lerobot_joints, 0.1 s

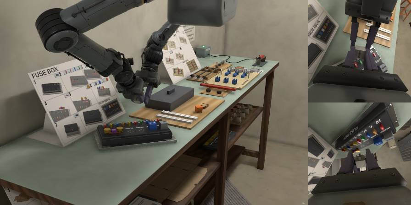R joints 45 59 -99 119 -22 -7 34, 260 -84 131, 0 70 -71, -100 0 0, 36. L joints 64 32 -121 116 -9 -20 -126, 260 -54 149, 1 -71 -70, -100 -2 0, 27. Torso joints 631. Base. Camera -314 1338 649, 32 -89 -33, -94 -34 1
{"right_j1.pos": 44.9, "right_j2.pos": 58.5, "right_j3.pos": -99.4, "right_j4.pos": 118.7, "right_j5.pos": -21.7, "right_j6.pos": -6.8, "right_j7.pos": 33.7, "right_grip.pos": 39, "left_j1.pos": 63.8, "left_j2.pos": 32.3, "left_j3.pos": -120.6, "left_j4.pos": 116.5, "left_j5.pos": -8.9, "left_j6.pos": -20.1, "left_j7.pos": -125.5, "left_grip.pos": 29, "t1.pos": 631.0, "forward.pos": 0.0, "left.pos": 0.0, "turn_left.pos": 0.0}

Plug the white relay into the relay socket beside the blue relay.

{"right_j1.pos": 45.2, "right_j2.pos": 61.9, "right_j3.pos": -100.1, "right_j4.pos": 121.6, "right_j5.pos": -22.9, "right_j6.pos": -9.2, "right_j7.pos": 30.9, "right_grip.pos": 39, "left_j1.pos": 64.3, "left_j2.pos": 33.5, "left_j3.pos": -119.4, "left_j4.pos": 118.7, "left_j5.pos": -12.8, "left_j6.pos": -22.6, "left_j7.pos": -116.8, "left_grip.pos": 0, "t1.pos": 631.0, "forward.pos": 0.0, "left.pos": 0.3, "turn_left.pos": 0.0}
